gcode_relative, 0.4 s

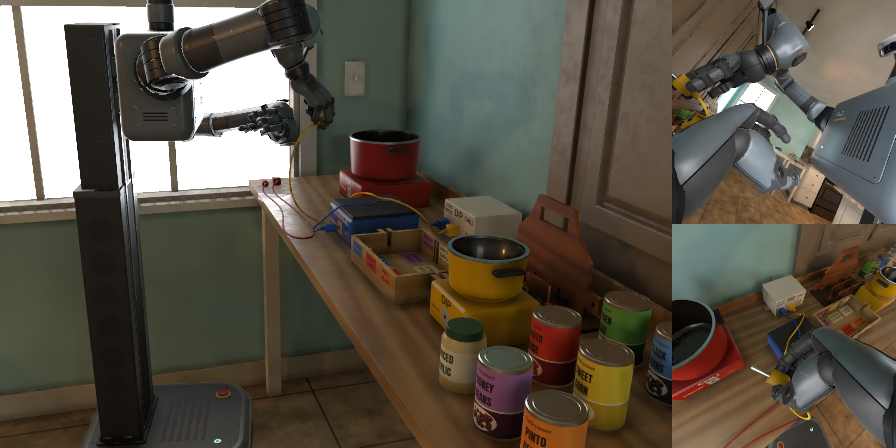R 435 49 286, 3 52 -85, 70 -62 -35, 15, tips 17 29 123, 25 61 125, 6 61 125, -14 43 56. L 250 77 271, -78 -63 -4, -53 68 -50, 24, tips 17 -19 123, 26 -74 125, 6 -44 75, -13 -40 66. Base. Camera 309 -1729 574, 9 95 -31, 100 -9 1

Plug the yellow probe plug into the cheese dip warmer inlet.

T1 G91 G1 X0.0 Y0.0 Z0.0 A0.0 B0.0 C0.0 S0.0
T2 G91 G1 X0.0 Y0.0 Z0.0 A0.0 B0.0 C0.0 S24.2
M100 (base) 0.1 0.0 -15.0
